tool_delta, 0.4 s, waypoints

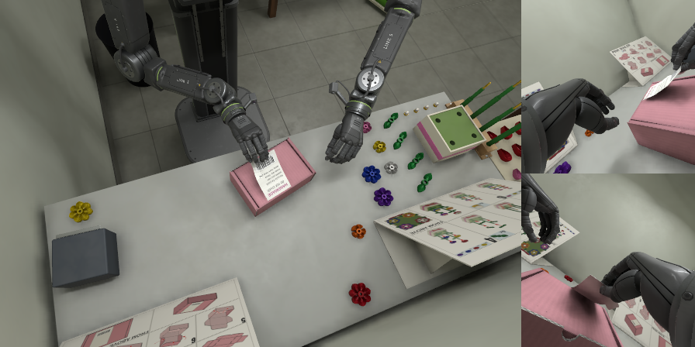R 56 674 317, 43 61 -66, 29 -79 -54, 0, tips 13 35 104, 17 44 105, 4 45 104, -11 42 102, -23 43 92. L 230 679 330, -39 82 -43, 9 50 86, 14, tips 13 -26 104, 18 -53 106, 3 -53 105, -11 -53 102, -23 -54 92. Base. Camera 1584, 7 93 37, 100 -7 0

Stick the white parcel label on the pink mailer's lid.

R497470507496501501500t501506498i500494498m500498499r500500500l500501500 L544459552500500500501t500500500i500500500m500500500r500499500l500499500 B500501500
